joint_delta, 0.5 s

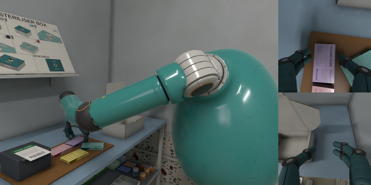R joints 27 34 10 118 -142 96 -83, 514 -334 162, 64 11 -76, 17 -99 0, 44, tips 0 -31 145, 12 30 147, -12 30 147. L joints 60 34 -37 64 -110 78 -143, 593 156 27, 13 -36 -93, -98 -19 -6, 71, tips 0 44 145, 12 -44 146, -12 -44 146. Torso joints 483. Base. Camera -129 742 398, 54 -83 -14, -84 -55 5

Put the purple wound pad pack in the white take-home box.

R502500500500500501501501t500500500i500500500m500500500 L497501499504495495501473t500483498i500514499m500514499 B500500500
